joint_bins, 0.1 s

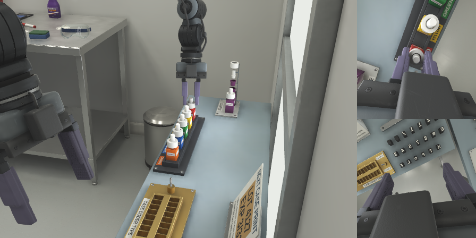R joints -19 -4 4 127 9 -87 -14, 379 -274 271, 34 0 -94, 0 -100 0, 94. L joints -8 74 -56 92 -17 1 26, 217 432 82, 17 -31 -94, -88 -48 0, 27. Torso joints 759. Base. Camera 713 -544 586, -43 78 -46, 87 49 1

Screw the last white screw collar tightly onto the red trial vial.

128 128 128 128 128 128 128 255 144 124 122 120 104 132 88 41 128 128 128 128
